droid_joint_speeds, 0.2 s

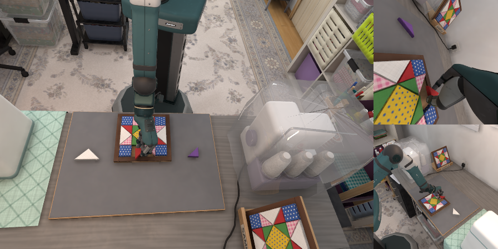R joints -15 52 111 -26 -35, 602 140 53, 26 -29 -92, 74 67 0, 8, tips 15 30 124, 15 64 125, 6 43 69. Torso joints 642. Base. Camera 937 280 782, -56 -1 -83, -23 96 14

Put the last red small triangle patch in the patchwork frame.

[0.00, 0.08, -0.04, -0.04, 0.00, 1.00, 0.000, 0.000, 0.000, 0.000, 0.000, 0.000, 0.000, 0.000, 0.000, 0.000, 0.000, 0.000, 0.00]
